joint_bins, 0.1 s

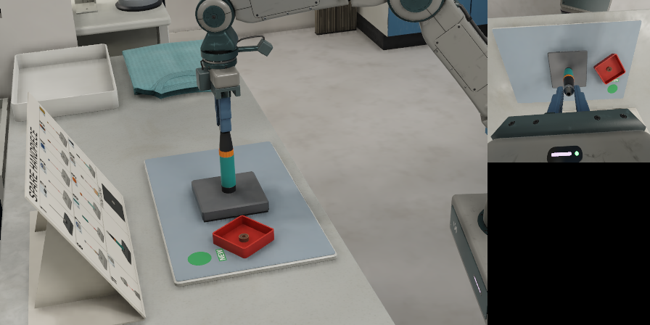R joints 10 31 5 71 -2 78 -21, 634 -65 190, 1 1 -100, -28 96 1, 21. Torso joints 407. Base. Camera 529 1363 852, 4 -88 -47, -100 -2 -5

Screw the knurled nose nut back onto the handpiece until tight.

123 128 119 128 133 128 169 0 128 128 128 128
